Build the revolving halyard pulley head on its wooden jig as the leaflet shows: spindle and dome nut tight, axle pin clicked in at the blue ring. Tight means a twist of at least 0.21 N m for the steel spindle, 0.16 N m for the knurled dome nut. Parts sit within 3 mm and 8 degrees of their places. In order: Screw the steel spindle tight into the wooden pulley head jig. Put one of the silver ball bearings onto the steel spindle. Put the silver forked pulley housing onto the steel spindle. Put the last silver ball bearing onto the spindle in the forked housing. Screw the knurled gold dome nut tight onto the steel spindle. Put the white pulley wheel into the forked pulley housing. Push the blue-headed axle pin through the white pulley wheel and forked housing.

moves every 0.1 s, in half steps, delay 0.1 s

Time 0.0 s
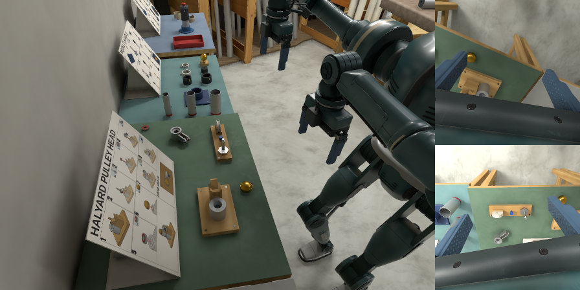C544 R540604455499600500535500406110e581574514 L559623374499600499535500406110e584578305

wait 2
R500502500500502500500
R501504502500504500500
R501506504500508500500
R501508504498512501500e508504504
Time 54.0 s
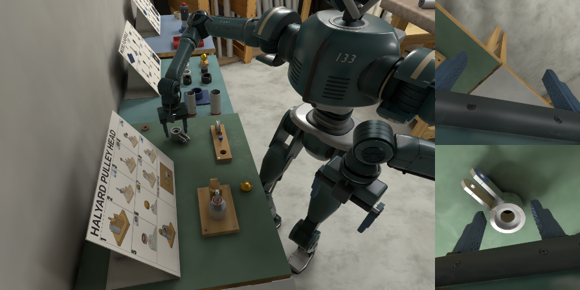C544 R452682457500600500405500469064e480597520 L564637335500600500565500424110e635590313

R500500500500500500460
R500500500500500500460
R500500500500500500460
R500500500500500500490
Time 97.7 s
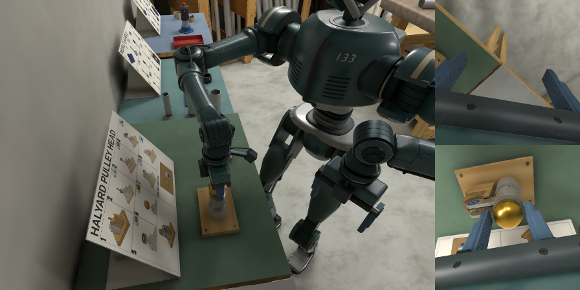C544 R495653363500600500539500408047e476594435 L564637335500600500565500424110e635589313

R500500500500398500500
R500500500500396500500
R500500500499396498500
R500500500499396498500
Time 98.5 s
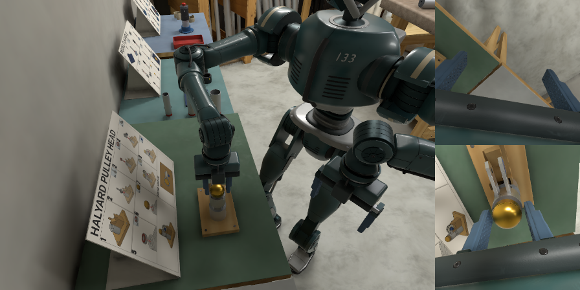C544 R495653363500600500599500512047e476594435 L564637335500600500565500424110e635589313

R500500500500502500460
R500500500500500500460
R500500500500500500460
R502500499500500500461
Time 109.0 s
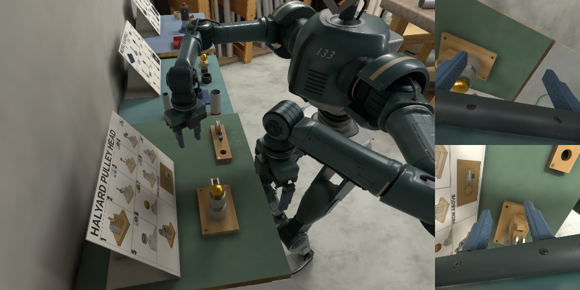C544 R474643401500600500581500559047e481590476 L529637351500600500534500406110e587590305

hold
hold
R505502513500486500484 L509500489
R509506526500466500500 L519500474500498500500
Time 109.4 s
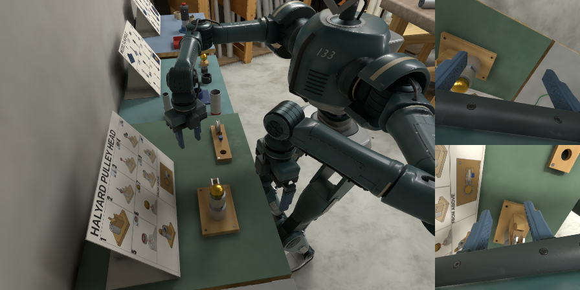C544 R474643402500600500578500562045e481590477 L529637350500600500534500406110e588590304

R515510543500446500500 L533500455
R520514557499430498500 L546502437500498500500
R524516564499422498500 L553502427500496500500
R524514564499422498500 L553502427
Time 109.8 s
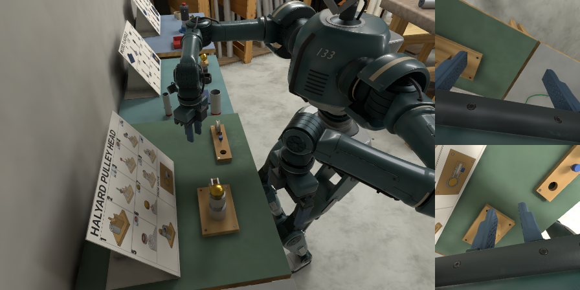C544 R479646415500600500533500594031e480592489 L540637336500600501536501407110e605590304

R522514564500422500500 L553502427498496501500
R522514564500422500500 L550502430498496501500
R524514564502420499500 L539500446
R524516564501422497500 L524500466499498498500
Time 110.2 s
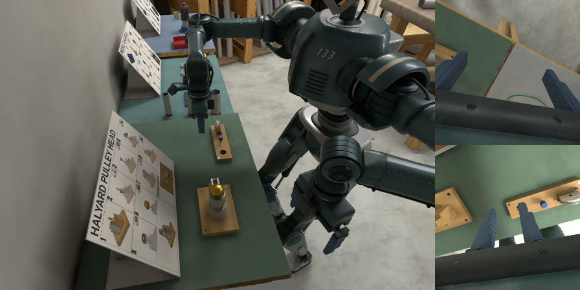C544 R483649428499600500481500598031e481593503 L549637324499600500538501408110e622590308

R522516564501422497500 L511502483
R522516564499420498500
R522516564500420500500
R522516562500422500500e524498562
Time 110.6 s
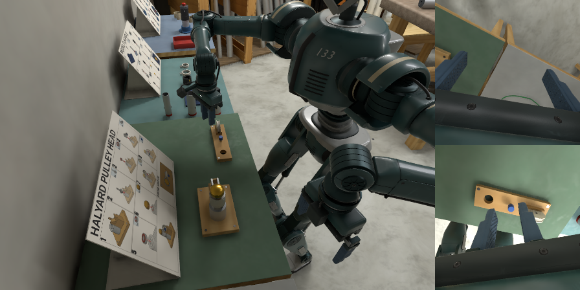C544 R489653443500600500424500566031e485595517 L550637322500600500539500408110e624590308

R522518562499422498500e527496560
R521522560499422498500
R522526558500420500500
R522528556502424499500
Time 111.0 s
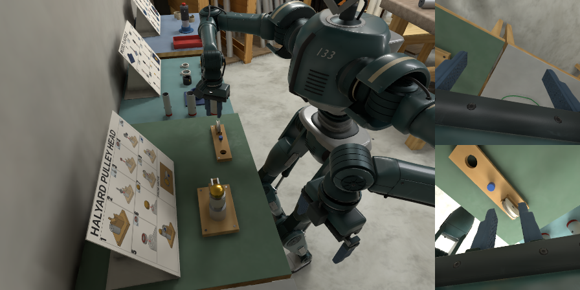C544 R493657455500600500402500519031e492595530 L550637322500600500539500408110e623590308

R515522543502440499500
R511518530499458498500
R505510515499478498500
hold
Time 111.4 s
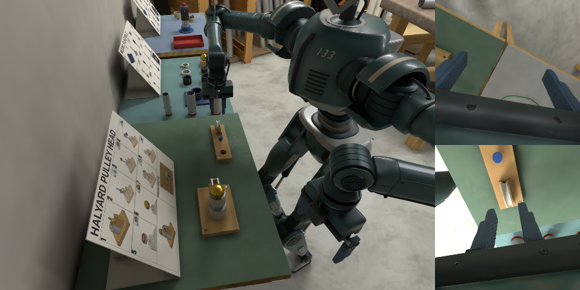C544 R495661462500600500401500486031e497596536 L550637322500600500539500408110e623590308

hold
hold
hold
R499512498
R499528496
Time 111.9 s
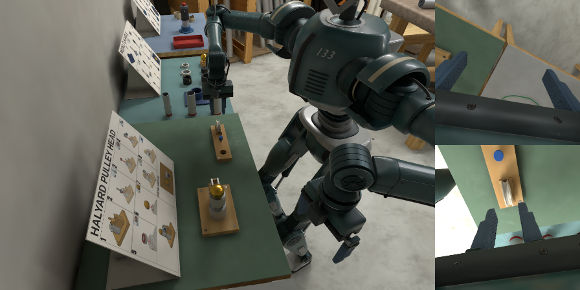C544 R495662462500600500401500486031e496597536 L550637322500600500539500408110e623590308

R501540496
R499546498501500502500
R499542498
R500530500
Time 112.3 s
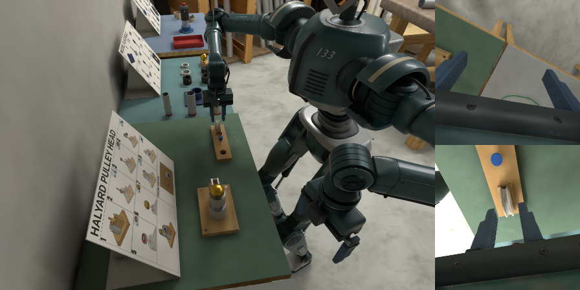C544 R495672461500600500401500486031e496601534 L550637322500600500539500408110e623590308

R500516500
hold
hold
hold
R500500500500500500468
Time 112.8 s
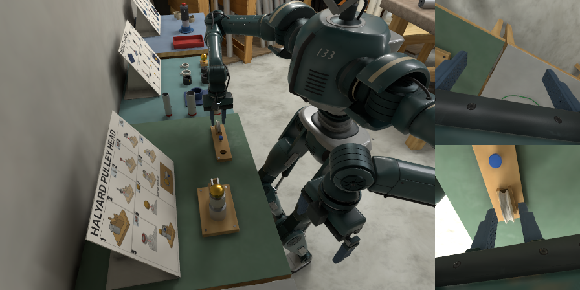C544 R495673461500600500401500486031e496602534 L550637322500600500539500408110e623590308

hold
hold
hold
hold
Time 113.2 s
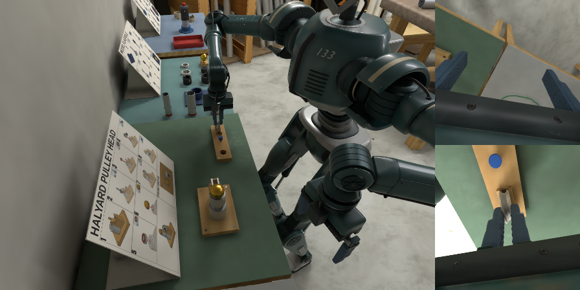C544 R495673461500600500401500486011e496602534 L550637322500600500539500408110e623590308

hold
R500490500
R500472500e499482503
R500454489e492474494
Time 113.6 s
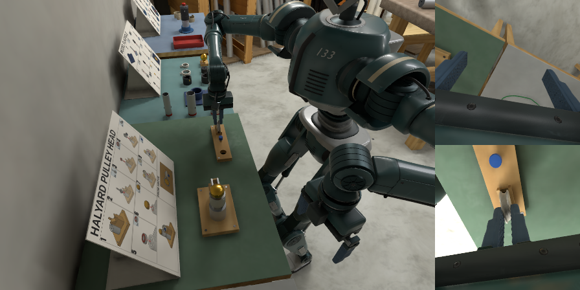C544 R495669461500600500401500486011e495600534 L550637322500600500539500408110e623590308

R498440469
R497440444
R496452421
R495460406 L500500500
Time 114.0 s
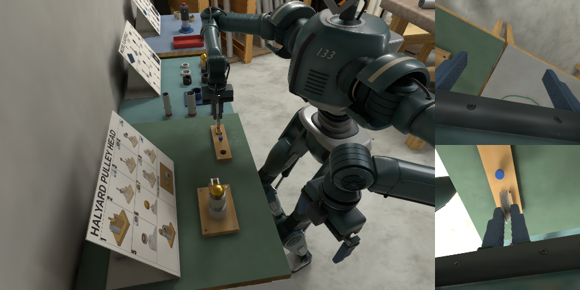C544 R495657447500600500401500486011e489596524 L550637322500600500539500408110e623590308

R496464404
R496464404
R497464406
R497464406e482478407
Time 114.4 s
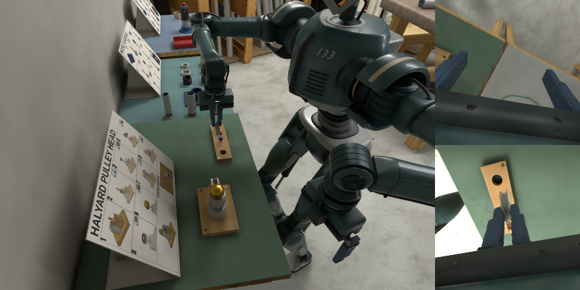C544 R494650429500600501401500486011e482594503 L550637322500600500539500408110e623590308

R496464404
R496466404
R496470402
R496480402
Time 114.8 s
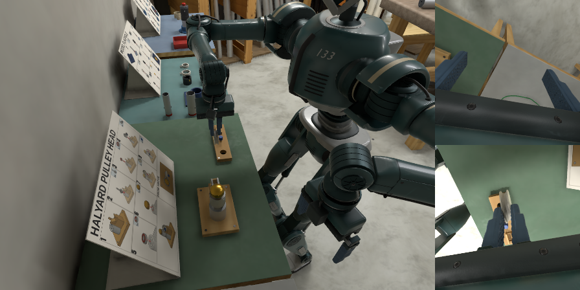C544 R493642405500600501401501486011e481589481 L550637322500600500539500408110e623591308

R497488399
R497496399
R495504400
R495508413
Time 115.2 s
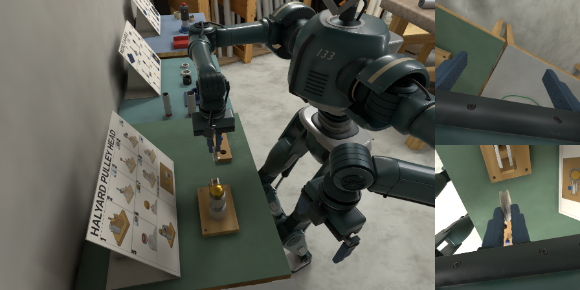C544 R493642386501600501401501486011e486589460 L550637322500600500539500408110e623591308

R497510437
R498506465
R497504486
hold
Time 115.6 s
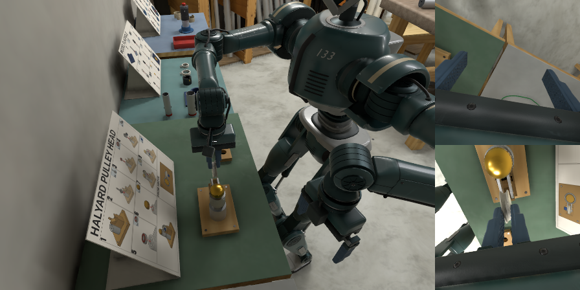C544 R492643377500600500401500486011e490589451 L550637322500600500539500408110e623591308

R500500500
hold
R500508500
R503522501
R503530501
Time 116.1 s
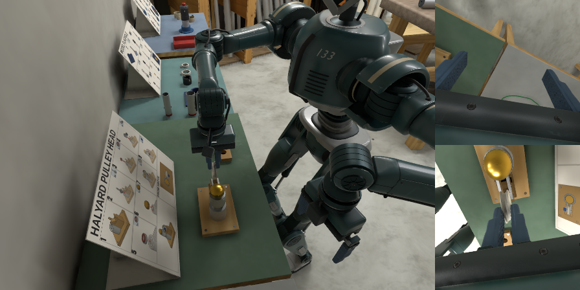C544 R492644377500600500401500486011e490591451 L550637322500600500539500408110e623591308

R500528500
R500528500
R500530500
R500532500
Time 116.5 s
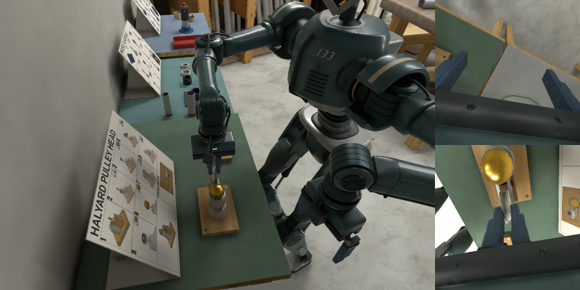C544 R493651377500600500401500486011e490594451 L550637322500600500539500408110e623591308

R500532500
R500530500
R502522499498498501500
R501514502
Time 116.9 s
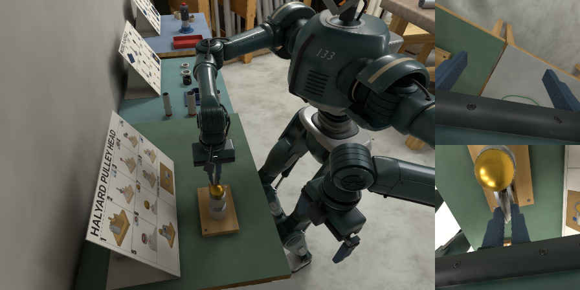C544 R493657377500600500401500486011e490597451 L550637322500600500539500408110e623591308

hold
hold
R501506502
R501498504
hold
